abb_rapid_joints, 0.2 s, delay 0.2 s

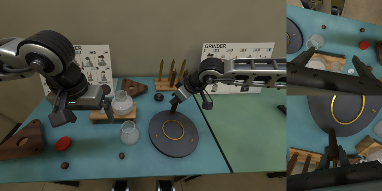R joints 95 51 -108 116 -103 56 -152, 448 -145 126, 28 25 -93, -66 75 0, 24. L joints 92 52 -83 135 -83 95 -96, 301 160 204, 0 0 -100, 0 100 0, 110. Torso joints 342. Base. Head 0 46. Camera 120 0 496, 69 0 -72, 0 -100 0
T_ROB_R: MoveAbsJ [95.3,50.9,-107.5,115.8,-103.1,56.5,-152.1], vmax, fine, tool0;
T_ROB_R: g_MoveTo 23.9;
T_ROB_L: MoveAbsJ [92.0,51.6,-83.1,135.0,-83.1,95.1,-96.2], vmax, fine, tool0;
T_ROB_L: g_MoveTo 110.0;
Set_torso [341.6];
Set_base [0.0,0.0,0.0];
Set_head [0.0,46.0];

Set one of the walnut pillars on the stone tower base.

T_ROB_R: MoveAbsJ [94.5,50.9,-107.9,115.8,-104.2,55.9,-151.8], vmax, fine, tool0;
T_ROB_R: g_MoveTo 14.2;
Set_head [0.0,46.1];
